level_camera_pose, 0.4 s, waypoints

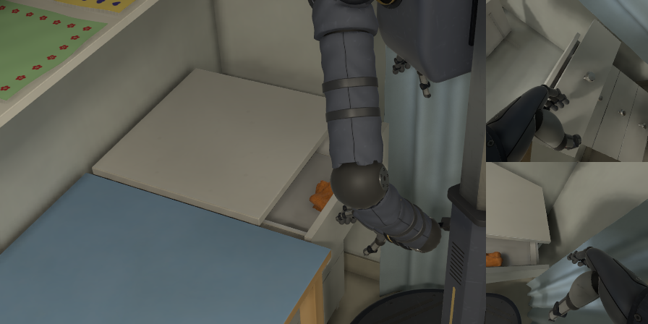R 293 1032 1565, 0 100 0, -41 0 91, 96, tips 15 -12 123, 21 106 124, 4 106 125, -13 107 122, -28 104 102. L 145 1252 1301, -43 87 25, 32 41 -85, 64, tips 15 -7 124, 21 -87 126, 4 -87 125, -13 -87 122, -27 -89 109. Base. Camera 1962, -6 62 78, 100 9 0
R573758641500600500459500591096t500500500i500500500m500500500r500500500l500500500 L536813575457587525532541415064t500500500i500500500m500500500r500500500l500500500 B500500500

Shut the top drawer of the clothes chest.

L532813578457587525532541415064t500501500i500501500l499500500
